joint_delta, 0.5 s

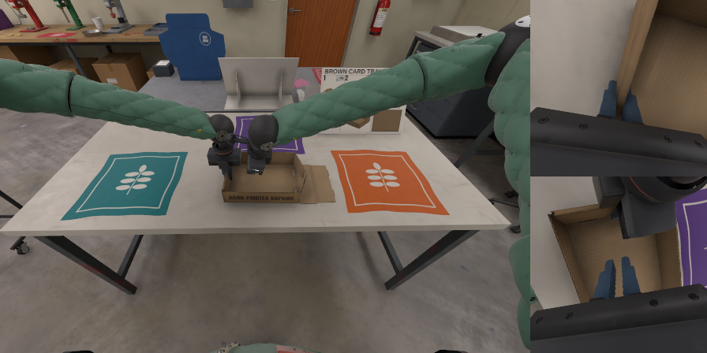R joints 104 28 -114 123 -113 57 12, 656 49 107, 33 24 -91, 94 -2 34, 11. L joints 104 38 -122 113 -89 64 70, 696 140 31, 0 0 -100, -2 -100 0, 8. Torso joints 647. Base. Head 0 45. Camera 146 1 588, 70 0 -71, 0 -100 0

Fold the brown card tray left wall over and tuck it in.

R489433502532349573634489 L501501501501502500499498 T498 B500500500 E500499
